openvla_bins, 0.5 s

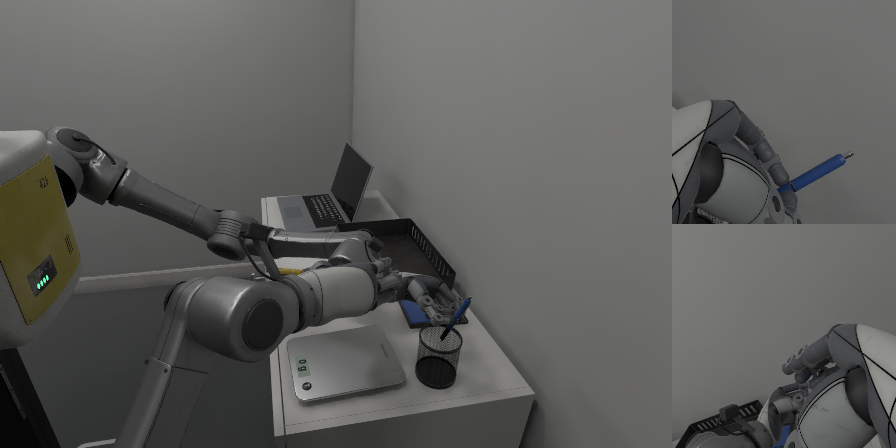R 17 68 606, 3 -5 100, 100 -1 -3, 104, tips 9 -10 133, 25 112 135, 7 113 135, -11 113 131. L 219 181 747, 48 59 -65, -83 8 -55, 0, tips 18 -41 123, 19 -65 124, 7 -48 72, -11 -45 64. Camera 1393, 0 -90 -44

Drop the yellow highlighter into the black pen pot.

128 128 128 128 128 128 255 128 128 128 128 128 128 128 128 128 128 128 128 116 102 133 131 124 128 33 126 138 128 127 120 128 128 129 132 128 129 132
